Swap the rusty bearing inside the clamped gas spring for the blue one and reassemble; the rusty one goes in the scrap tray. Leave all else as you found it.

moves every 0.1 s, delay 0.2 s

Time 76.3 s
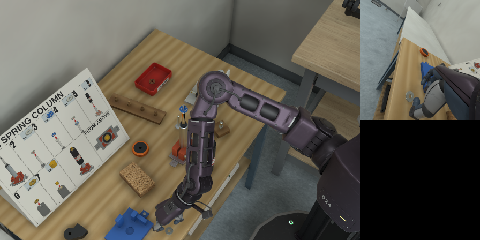C554 R491812377500600500409500458020t513517590i514561591m505537562r492534556l482533550e522724438

R501503500r500500499l500499500
R501505500
R500505500
R500505499
R501505499
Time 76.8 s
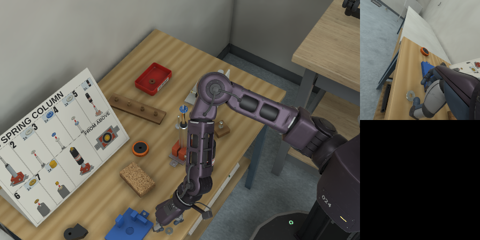C554 R491813377500600500409500458020t513517590i514562591m505537563r492534555l482533550e522725438

R501505500
R501505500
R501505500
R501505499
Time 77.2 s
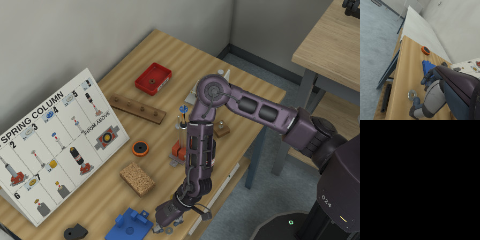C554 R491816377500600500409500458020t513517590i514562591m505537563r492534555l482532550e521727437

R501505499
R501505499
R501506500
R501506500
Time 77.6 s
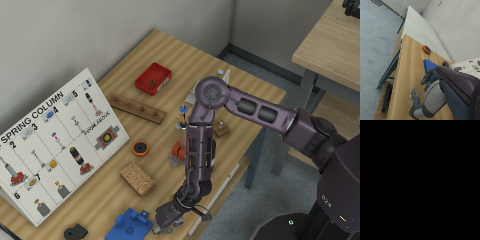C554 R491817377500600500409500458020t513517590i514562591m505537563r492534555l482532550e521728437

R501505500
R501505500
R501505499
R501505499
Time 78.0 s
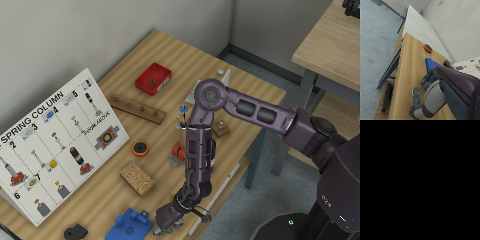C554 R491820377500600500409500458020t513517590i514562591m505537563r492534555l482532550e520730437

R501504499
R501502500
hold
hold
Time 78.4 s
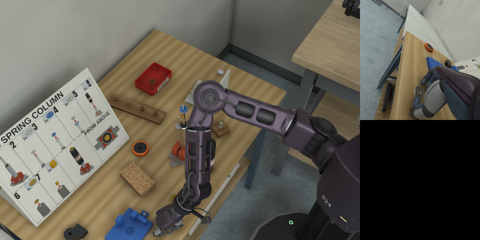C554 R491822377500600500409500458019t513517590i514562591m505537563r492534555l482532550e519732436

Rt501505500i501495500
hold
hold
Ri500495500
Rt500501500
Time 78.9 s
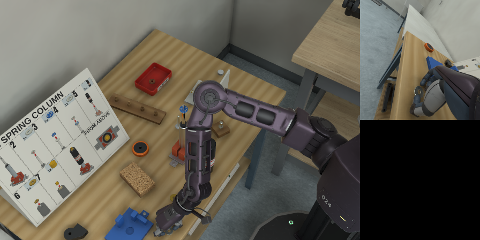C554 R491822377500600500409500458014t514521590i515558591m505537563r492534555l482532550e519732436

Rt500498500i500495500
Rt500499500i500499500m500500499
Rt500503499i500497499m500500498r500500498l501501498
R501498500i500498498m500500497
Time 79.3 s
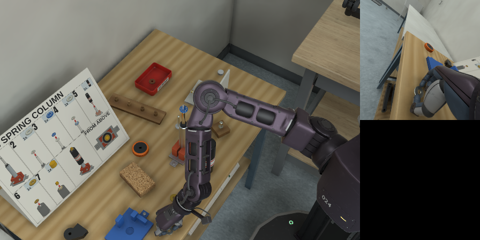C554 R491822377500600500409500458012t514521591i515554592m505537563r492534555l482532550e519732436

R501494500t500505498i501495498m500500497r500500497
R501488500m500500497l500500498
R501480500m500500497r500500498e505484502
R501474500r500500498l500500498e507480503
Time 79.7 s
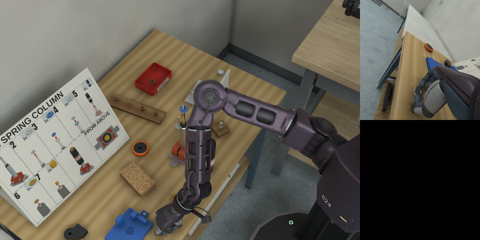C554 R491821377500600500409500458011t514522591i515555592m505537559r492534553l482533548e520731436

R501471502m500500497r500500498l500500498e509478506
R502469505e512478511
R502468510e515477515
R503465518500501500500t500503499m500501498r500501499l500501499e520476522
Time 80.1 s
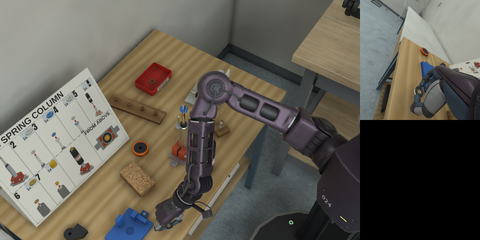C554 R491811378500600500409500458011t514522591i515555592m505537556r492533550l482533546e522725438

R505460528500502500500
R507456537500503500500
R508456541
R508457543501503500500t500504498r500501499l500500499e545473533
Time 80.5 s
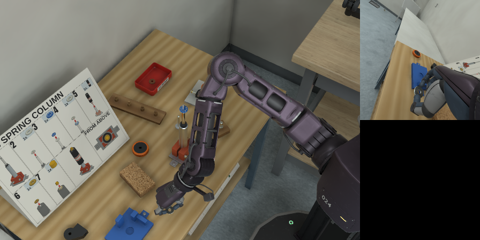C554 R492797386500600500409500459012t514522591i515555592m505538554r492534549l482534545e529716446

R508456544501503499500
R508455545501503499500
R507455545501503500500
R507456545501503500500
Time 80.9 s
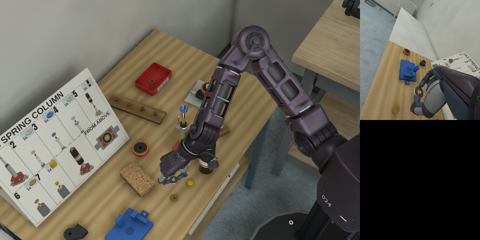C554 R495781402500600499407500462012t514522591i515555592m505538554r492535549l482534544e546706460

R506456545501503500500
R507457545501503500500
R507457546
R508463547501502499500
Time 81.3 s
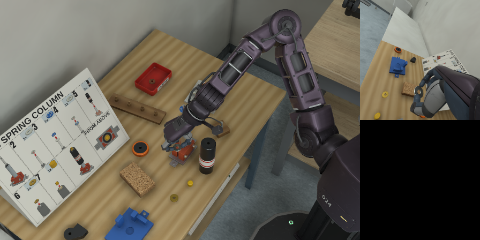C554 R497767417500600499406500465012t514522591i515555592m505538554r492535548l482534544e566699467

R508471549501502499500
R507483547501503499500
R506492541
R505501530501502500500
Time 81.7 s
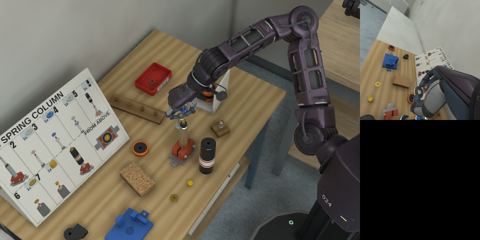C554 R500752437500600499405500468012t514522591i515554592m505538554r492535548l482534544e579704476

R503508517
R501510507
hold
hold
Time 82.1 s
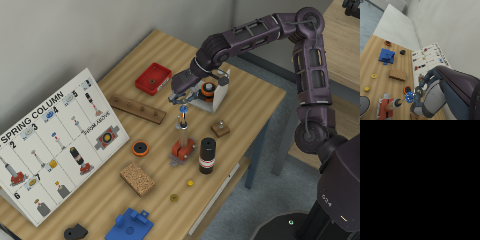C554 R502753448500600499405500470012t514522591i515554592m505538554r492535548l482534544e586708480

R500500499
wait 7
R499500498
hold
hold
